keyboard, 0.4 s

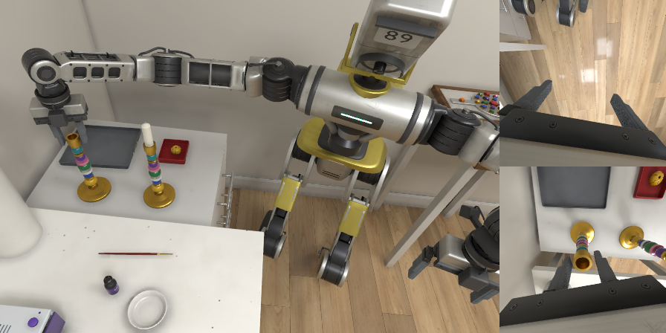R -411 605 627, 0 100 0, 97 0 25, 42. L 438 601 269, 0 100 0, 92 0 -38, 110. Base. Camera 819, 6 73 68, 100 -8 0

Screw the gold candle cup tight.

R> q1 x22
